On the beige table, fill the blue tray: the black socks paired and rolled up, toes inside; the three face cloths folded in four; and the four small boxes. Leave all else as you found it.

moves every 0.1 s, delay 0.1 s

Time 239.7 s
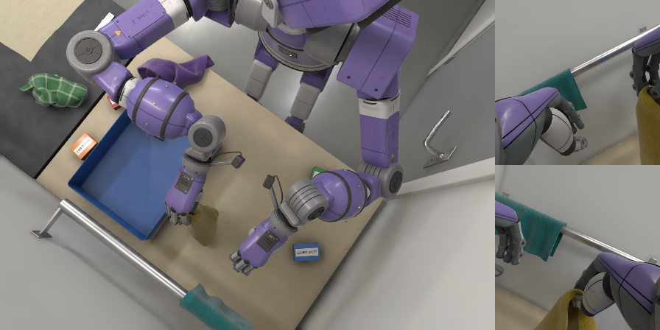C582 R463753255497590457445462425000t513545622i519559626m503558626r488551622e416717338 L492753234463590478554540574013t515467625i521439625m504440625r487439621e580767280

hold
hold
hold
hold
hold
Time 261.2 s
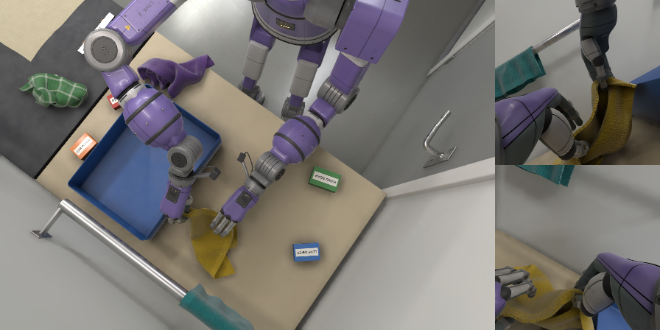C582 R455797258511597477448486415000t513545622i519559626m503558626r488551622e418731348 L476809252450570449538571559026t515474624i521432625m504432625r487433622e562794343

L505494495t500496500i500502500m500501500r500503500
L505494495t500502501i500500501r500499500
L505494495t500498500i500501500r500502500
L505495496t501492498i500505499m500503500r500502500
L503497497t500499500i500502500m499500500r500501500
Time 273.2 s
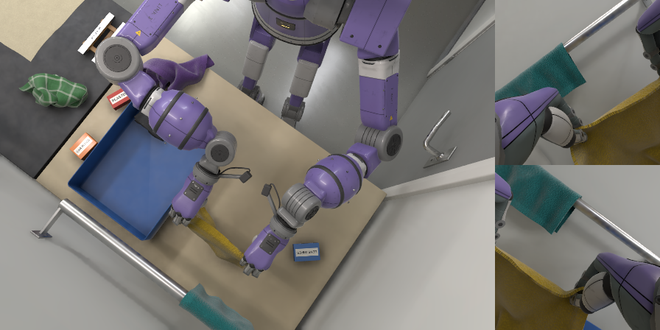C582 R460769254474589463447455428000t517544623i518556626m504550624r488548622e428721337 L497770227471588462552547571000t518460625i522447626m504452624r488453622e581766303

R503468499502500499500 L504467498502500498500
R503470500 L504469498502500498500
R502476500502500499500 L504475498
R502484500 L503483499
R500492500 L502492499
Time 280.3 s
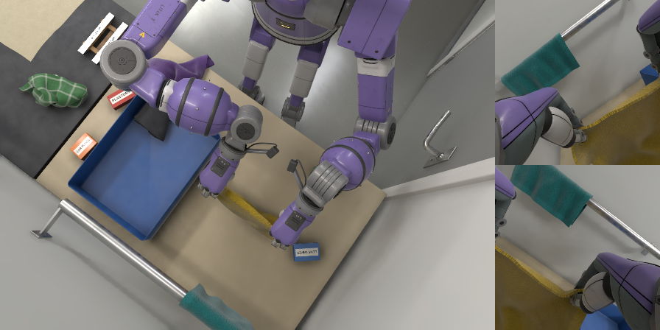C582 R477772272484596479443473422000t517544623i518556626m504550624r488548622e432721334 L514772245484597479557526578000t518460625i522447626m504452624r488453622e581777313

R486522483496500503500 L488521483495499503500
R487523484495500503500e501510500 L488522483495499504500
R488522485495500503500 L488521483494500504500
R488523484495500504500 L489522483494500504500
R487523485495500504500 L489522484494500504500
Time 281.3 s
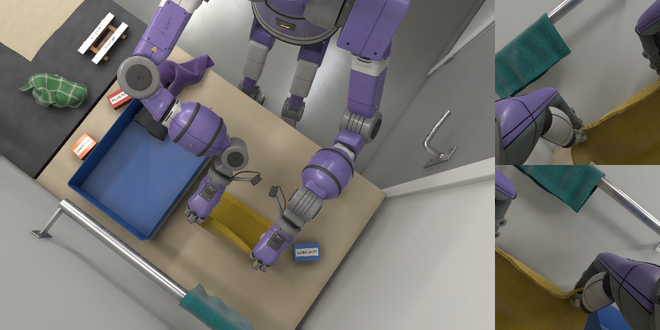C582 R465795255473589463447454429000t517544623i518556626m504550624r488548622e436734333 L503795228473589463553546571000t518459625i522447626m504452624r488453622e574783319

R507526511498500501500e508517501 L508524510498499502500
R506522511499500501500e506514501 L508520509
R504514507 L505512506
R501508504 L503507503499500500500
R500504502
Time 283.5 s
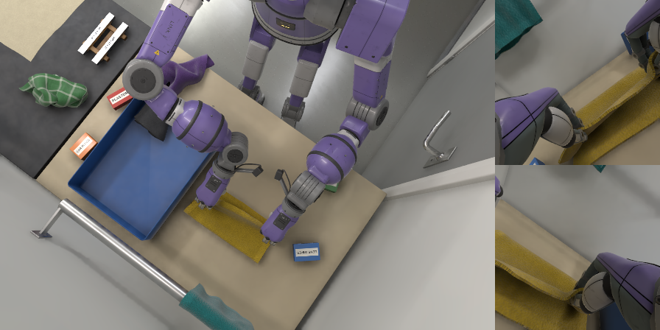C582 R471816268488598483443479421000t517544623i518556626m504550624r488548622e435743336 L512816247488598483558521579000t518459625i522447626m504452624r488453622e580788329

R500511503508500494500 L502510503508500494500
R499508502506500496500 L502507501505500496500
hold
L501501500501500499500
R499503501
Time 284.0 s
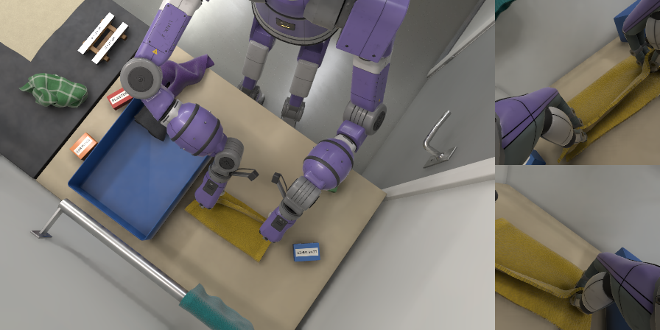C582 R472821270497600495441494419000t517544623i518556626m504550624r488548622e435743337 L513821249496600495559506581000t518459625i522447626m504452624r488453622e578787326

L501501499
hold
R500502503t501518491i501485493m500498498r500503500 L502500501t500476489i498515493m500502498r499497500
R502501505t499505498i502493497m500502500r500505500 L504500503t498489496i499507497m500499500r499496500
R502502505t498489501i502504499m500511501r500511500 L504501504t497505499i499496499m500490501r500493500
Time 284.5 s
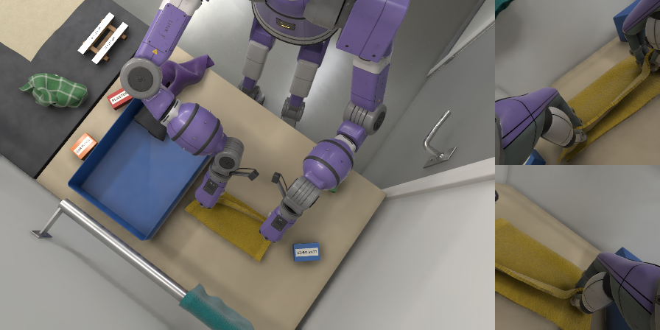C582 R472821270497600495441494419000t517544623i519557626m504551624r488550622e434743337 L513821250496600496559505581000t518459625i522446627m504451624r487451621e578787326

R502502505t497492501i501500499m500506502r500507500 L504501503t497502500i499501499m500495502
R501502504t497486501i501505499m500511502r500509500 L503500502t496508500i499495499m500490502r500492500
R502501503t499493501i500503500m500503501r500504500 L502500503t497505500i499498499r500496500
R502500502t500492500i500508500m500507500r500508500 L501501503t499509500i499492498m500488500r500492500
R503500503t500499500i500503501m500502500r500503500 L501500503t500501500i500498499m499494500r500498500
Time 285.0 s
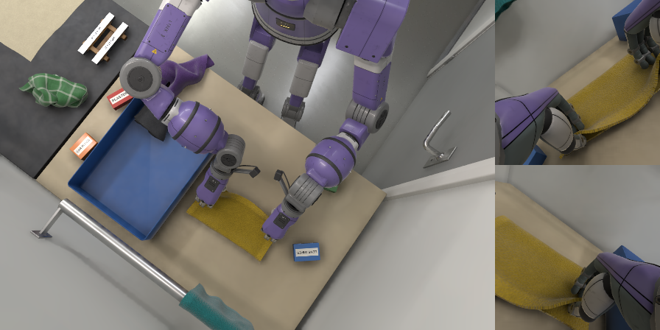C582 R473821272497600495441494419015t515531625i521561625m504562626r488561622e434744338 L515821251497600496559505581009t514465624i521441625m504441626r487442621e580787327

Rt500494500i500507501m500507500r500507500 L502500503t501505500i500494500m499490499r500493500
R502501502t500498500i500502500m500502500r500502500 L502501502i501497501r500496500
R502500503t500493500i500507500m500507500r500507500 L501501502t501509500i500492501m500493500r500490500
R502500503t500499500i500501500m500501500r500501500 L501500502t500511500i500490501m501493501r500490500
R502500502t500494500i500506500m500506500r500506500 Lt500509500i500490500r500491500
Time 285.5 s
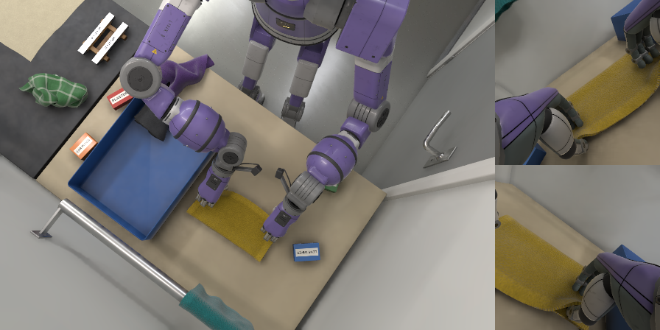C582 R474821274497600495441494419029t515525624i521569626m504569625r488569622e434744338 L516821253497600496559505581027t515474625i521433625m503429625r487432621e581787328

R502501502t500498500i500501500m500501500r500502500 Li500492500m500497500
R502501503t500493500i500507500m500507500r500507500 Li500497500
R502500503t500498500i500501500m500501500r500501500 Li500500499
R502500503t501494500i500506500m500506500r500506500 Li500501500
R501499502t501490500i500510500m500510500r500510500 L500499500i500501500
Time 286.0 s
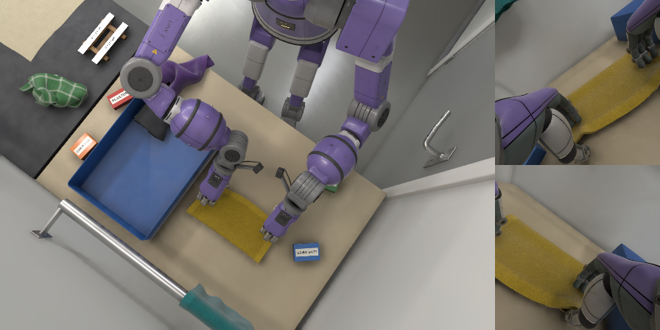C582 R475821275497600495441494419039t514520624i521574626m504574626r488575622e434744338 L516821253497600496559505581040t515481624i521425625m504425625r487425621e581787328

R501494501 L500494500
R500488500t500493500e498491498 L500488500
R500481500e496486497 L500481500
R500478500 L500478500
R500484500 L500485500
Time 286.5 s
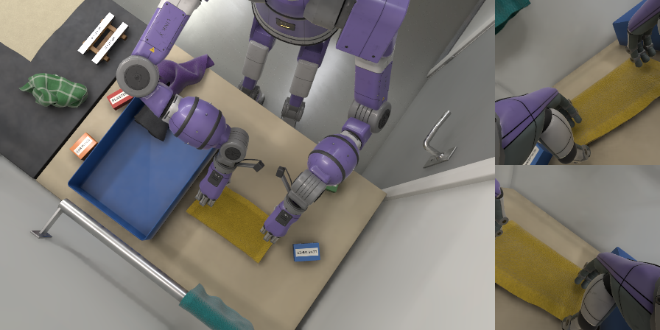C582 R475815276497600495441494419059t515510624i521584626m504584625r487585622e433741337 L516815253497600496559505581040t515481624i521426625m504425625r487425621e581787327

L500494500
hold
hold
hold
R501500500e500513505
Re499526512
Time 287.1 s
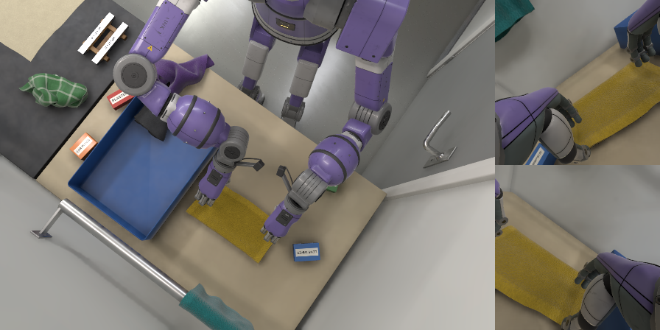C582 R475812276497600495441494419060t515509624i521584626m504584625r487585622e432739337 L516812253497600496559505581040t515481624i521426625m504425625r487425621e582786326

Re500531515
Re502531515
Re504531515
Re506530514
Re508528514
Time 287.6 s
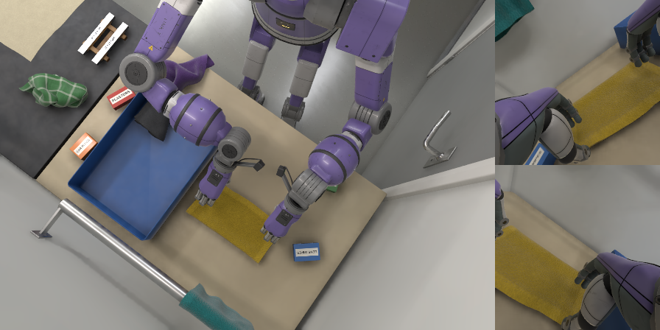C582 R475812276497600496441495419060t515509624i521584626m504584625r487585622e432754345 L516812253497600496559505581040t515481624i521426625m504425625r487425621e582786326

R500500500500500500500e508520510
R500500500
hold
hold
hold
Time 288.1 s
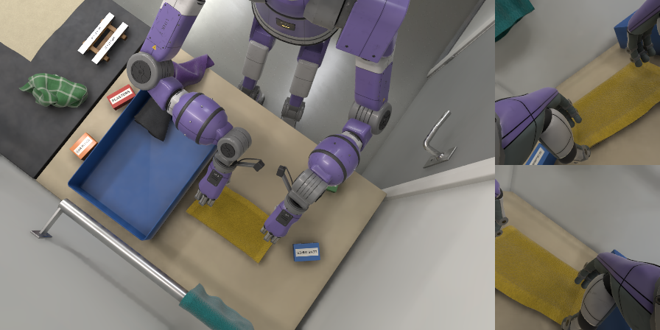C582 R475812276497600496441495419060t515509624i521584626m504584625r487585622e435763349 L516812253497600496559505581040t515481624i521426625m504425625r487425621e582786326

R501499499500496500500t500498500i500502500m500502500r500502500 L502498500499500501500
R502498497499492500500t500493500i500507500m500507500r500507500 L505496499497500501500
R502496496499488500500t500488500i500512500m500513500r500512500 L507494499496499502500
R502495495499485501500 L509492499496498503500
R502495494499484501500 L509492499496498503500
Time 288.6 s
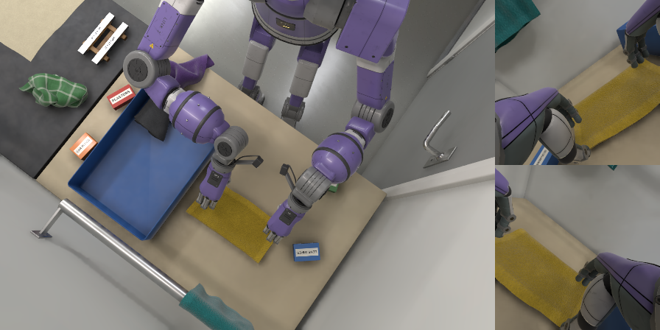C582 R476811274497600494453494412077t515501625i521593626m504593626r487594622e433762350 L518810252494599492558510581040t515481624i521426625m504425625r487425621e584786327

R503495494498484500500 L509492498496499503500
R502495494498484500500 L509492498496499503500
R502495494499484500500 L510492499495499503500
R502496494499484500500e491490501 L510492499495498503500
R503497494499484500500e491489500 L510492498495498503500
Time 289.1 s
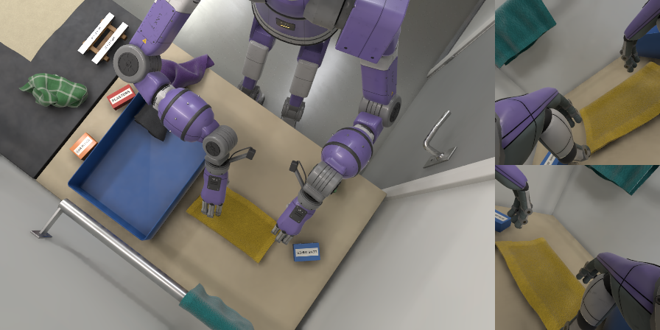C582 R477809271498600491481491402085t515497624i521596626m504597625r487597622e428758351 L523806251489598483555520581040t515481624i521426625m504425625r487425621e589787331

R503498494499484500500 L509494498496499503500
R504500494500484500500 L508495498497499502500
R504501493501485501500 L506495499498499502500
R504503492501484501500 L506496499498499502500
R505503492501484500500 L506497499498499502500
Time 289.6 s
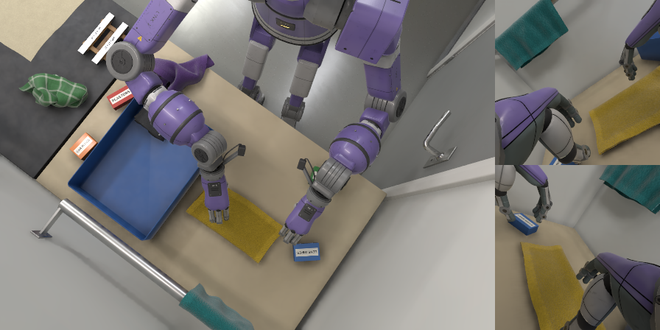C582 R479808267500600491511491401085t515497624i521596626m504597625r487597622e425753351 L527802250485596477552528581040t515481624i521426625m504425625r487425621e593787334

R506504492502484500500 L506497499497499501500
R505503492502484501500 L505496499497499501500
R505503492501484501500 L506496498498499501500
R505504492501485500500 L506497498498499501500
R505504492502484500500e507489488 L506497499498500501500
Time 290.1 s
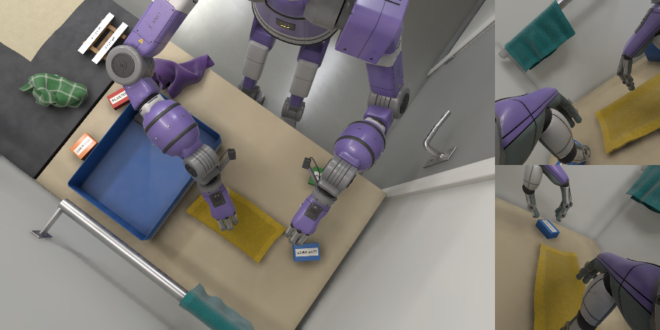C582 R482810263501600494541494409085t515497624i521596626m504597625r487597622e426748346 L530800249483595472550533580040t515481624i521426625m504425625r487425621e595787336

R504504492502484501500e509489487 L506497499498500502500
R505503492501484501500 L506496499498499502500
R505504492501484501500 L506497499498499501500
R505503491501484501500 L506497499498499501500
R506504492502484501500 L506496498497499502500
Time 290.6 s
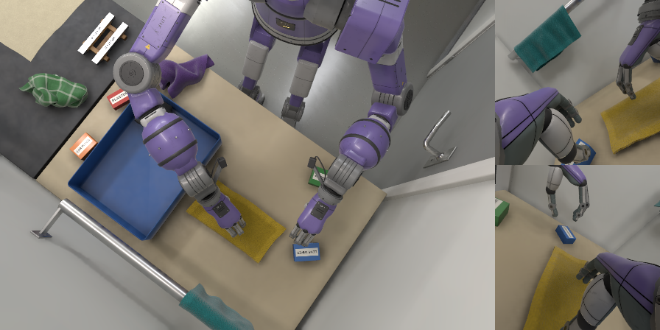C582 R485812259501600497566497425085t515497624i521596626m504597625r487597622e432745340 L533799249481593468548537580040t515481624i521426625m504425625r487425621e598786338

R506504493502485501500 L506497498
R504503494501488500500 L505498499498499501500
R502502496500492500500 L503499500
R501501498500496500500 L501499500
hold
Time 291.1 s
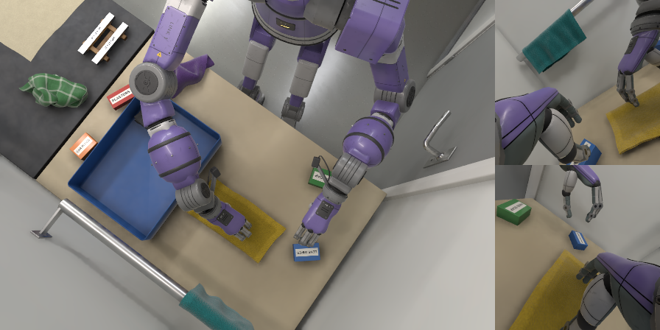C582 R487814256501600500580499440085t515497624i521596626m504597625r487597622e441747335 L536797248480591465546541579040t515481624i521426625m504425625r487425621e599786340

hold
hold
R500507500499500500500
R500514499
R500516499
R500513499500500499500
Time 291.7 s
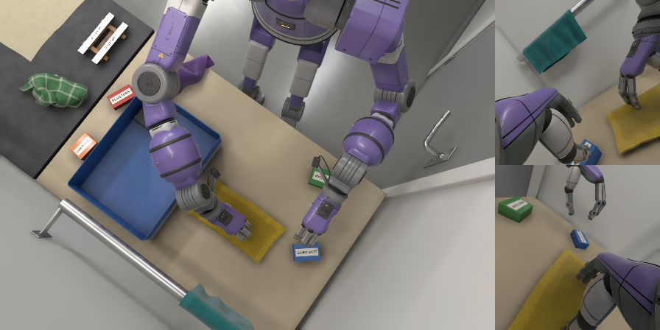C582 R487817255501600499581499441085t515497624i521596626m504597625r487597622e443749335 L536797248480591465546541579040t515481624i521426625m504425625r487425621e599786340

R500510500
R500508501
R500505500
R500504500
hold
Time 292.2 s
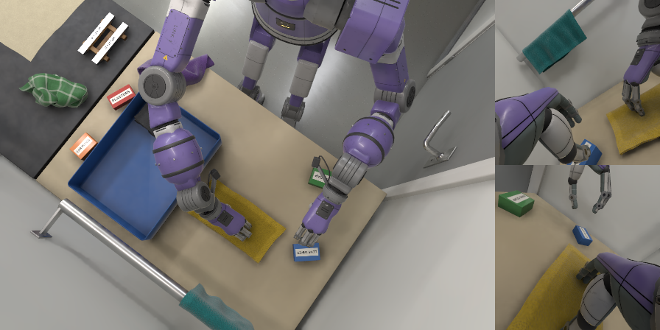C582 R487822255502600499581498441085t515497624i521596626m504597625r487597622e445752335 L536797248480591465546541579040t515481624i521426625m504425625r487425621e599786340

R500503500
Rm501500500
Ri500501499
Rt500503500i500499500m500497500r500498500
Rt500506501i500498500m500498500r500495500
Rt500518501i500492501m500495500r500495500
Rt501527500i499486501m500492500r500496500
Rt501529499i499485501m500491500r500497500
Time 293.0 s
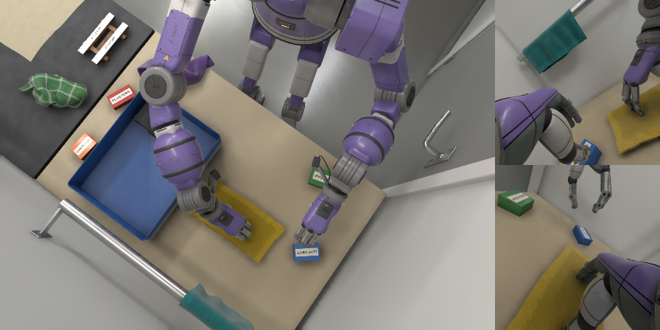C582 R487822255502600499581498441080t515500625i521594626m504595625r487593622e446752335 L536797248480591465546541579040t515481624i521426625m504425625r487425621e599786340

Rt502525497i500485500m500490500r500495500
Rt501514497i500489498m500491499r500493500
Rt500501499i500496499m500496500r500495500
Rt499485501i500505499m500502500r500500499
Rt499477502i500511500m500506501r500503500
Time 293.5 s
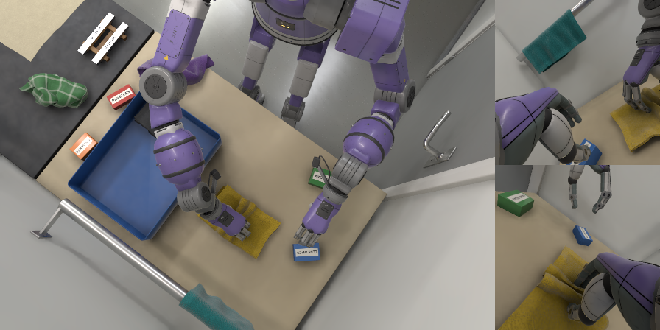C582 R488822255502600499581497441035t516530622i521577625m504582624r488585622e446752335 L536797248480591465546541579040t515481624i521426625m504425625r487425621e599786340

Rt499477501i500511500m500507500r500504500
Rt500481500i500509500m500506500r500502500
Rt500486499i501506500m500504500
Rm500502501
Rt501501500i500498500m500498500r500497500
